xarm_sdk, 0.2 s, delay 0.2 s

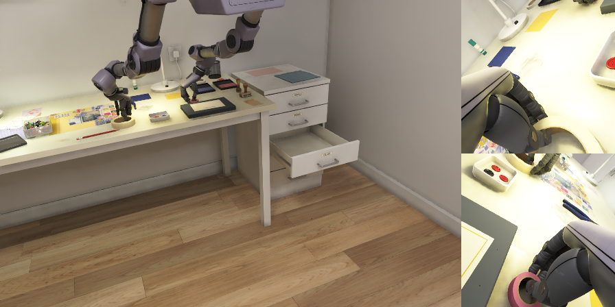R 568 -132 766, 0 -1 -100, 48 88 0, 4, tips 16 37 123, 21 57 125, 5 53 125, -11 52 122, -29 53 110. L 594 197 771, 0 0 -100, -68 73 0, 8, tips 14 -32 125, 21 -54 126, 5 -55 125, -11 -51 122, -29 -50 110. Base. Camera -871 736 1302, 71 -54 -46, -63 -77 -7
right.set_servo_cartesian([567.5, -131.6, 765.9, -179.7, 0.3, 151.6])
right.set_gripper_position(33)
right.move_thumb(15.6, 36.6, 123.4)
right.move_index(21.4, 57.4, 124.6)
right.move_middle(5.0, 53.1, 125.0)
right.move_ring(-11.2, 52.2, 122.0)
right.move_little(-29.4, 53.4, 109.5)
left.set_servo_cartesian([594.3, 196.7, 771.2, -179.8, 0.1, -137.2])
left.set_gripper_position(70)
left.move_thumb(14.5, -31.8, 124.9)
left.move_index(21.0, -54.4, 126.1)
left.move_middle(5.0, -55.0, 125.3)
left.move_ring(-11.1, -50.6, 122.3)
left.move_little(-28.8, -50.4, 109.6)
base.move(0.0, 0.0, 0.0)

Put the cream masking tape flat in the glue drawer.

right.set_servo_cartesian([565.2, -133.2, 782.5, -179.7, 0.3, 151.6])
right.set_gripper_position(0)
right.move_thumb(15.6, 43.6, 121.4)
right.move_index(21.4, 54.4, 123.6)
right.move_middle(5.0, 49.8, 122.8)
right.move_ring(-11.2, 50.9, 122.0)
right.move_little(-29.3, 52.1, 109.5)
left.set_servo_cartesian([585.0, 196.3, 793.4, -179.8, 0.1, -137.6])
left.set_gripper_position(0)
left.move_thumb(17.8, -59.1, 115.1)
left.move_index(20.1, -38.7, 119.4)
left.move_middle(5.0, -49.0, 122.3)
left.move_ring(-11.0, -44.4, 119.8)
left.move_little(-28.9, -49.0, 109.5)
base.move(0.0, 0.1, 0.0)
